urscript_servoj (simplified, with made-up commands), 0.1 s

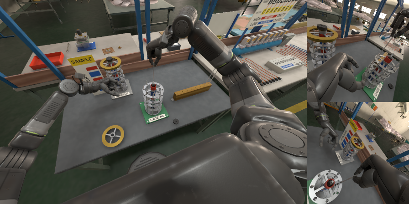R joints 67 49 -44 106 73 -81 12, 500 -195 367, 4 3 -100, 81 58 5, 0, tips 16 37 124, 16 53 126, 7 44 67, -10 42 59, -22 41 54. L joints 51 32 -52 83 101 -52 14, 499 15 241, -41 -71 -58, -87 50 0, 29, tips 15 -16 125, 15 -76 125, 6 -44 74, -10 -40 66, -21 -39 60. Torso joints 343. Base. Head -21 54. Camera 66 -27 684, 53 -21 -82, -36 -93 0
right: servoj([1.1761, 0.8494, -0.7752, 1.8561, 1.2699, -1.4162, 0.2105])
right: rq_move(255)
right: set_thumb([0.016, 0.037, 0.124])
right: set_index([0.016, 0.053, 0.126])
right: set_middle([0.007, 0.044, 0.067])
right: set_ring([-0.010, 0.042, 0.059])
right: set_little([-0.022, 0.041, 0.054])
left: servoj([0.8921, 0.5588, -0.9117, 1.4550, 1.7653, -0.9112, 0.2479])
left: rq_move(179)
left: set_thumb([0.015, -0.016, 0.125])
left: set_index([0.015, -0.076, 0.125])
left: set_middle([0.006, -0.044, 0.074])
left: set_ring([-0.010, -0.040, 0.066])
left: set_little([-0.021, -0.039, 0.060])
set_torso([0.343])
set_base([0.000, 0.000, 0.0000])
set_head([-0.3668, 0.9495])

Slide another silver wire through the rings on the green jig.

right: servoj([1.0840, 0.8687, -0.7900, 1.8777, 1.2194, -1.3352, 0.2007])
right: set_thumb([0.017, 0.044, 0.122])
right: set_index([0.018, 0.046, 0.123])
right: set_ring([-0.011, 0.042, 0.059])
right: set_little([-0.021, 0.040, 0.054])
left: set_ring([-0.010, -0.040, 0.065])
